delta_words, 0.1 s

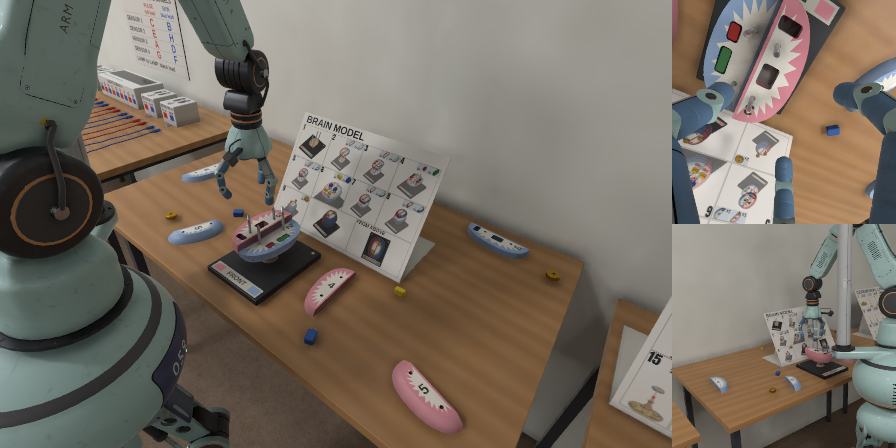R -167 416 702, -2 100 0, -76 -1 65, 90, tips 0 -53 147, 46 26 147, -46 26 147. Base. Camera 598, 2 58 81, 100 -4 0

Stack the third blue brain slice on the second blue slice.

R up 1 tipaway 0 open 1t500500500i500500500m499500500 B500500500
